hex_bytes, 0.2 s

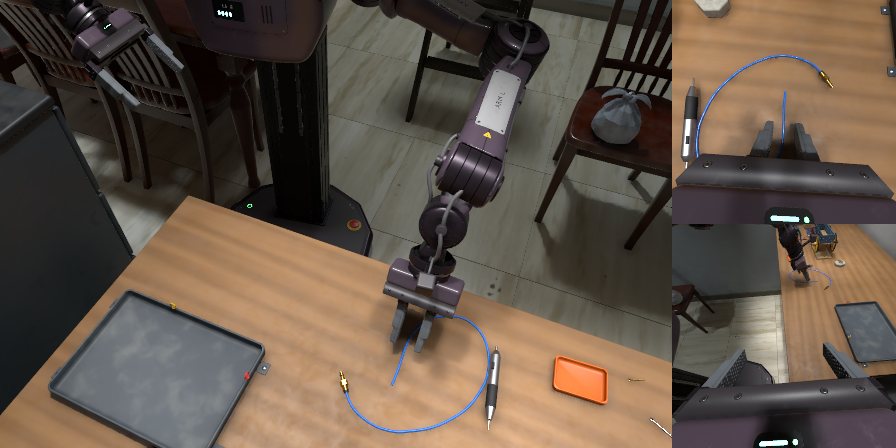R -311 507 738, 69 64 -33, -41 -3 -91, 110. L 113 740 381, -21 87 -45, -91 0 42, 30. Camera 776, 0 77 64, 100 0 0

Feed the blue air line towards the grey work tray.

8008008008008008000007FE801822800800800D1F
